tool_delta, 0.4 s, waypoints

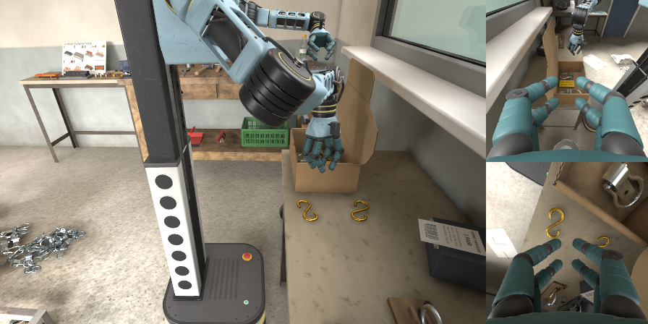R 201 386 663, 3 98 -17, 90 5 44, 15, tips 19 -16 131, 19 16 131, -19 16 131, -19 -15 131. L 297 173 1145, -7 42 -90, -100 0 8, 25, tips 18 21 132, 19 -21 131, -19 -20 131, -19 21 131. Base. Camera 1327, -2 49 87, 100 4 0

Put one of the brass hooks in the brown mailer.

R480453547506494542501t500500500i500500500m500500500r500499500 L500500500500500500499t500500500i500500501m500500500r500500500 B500500500
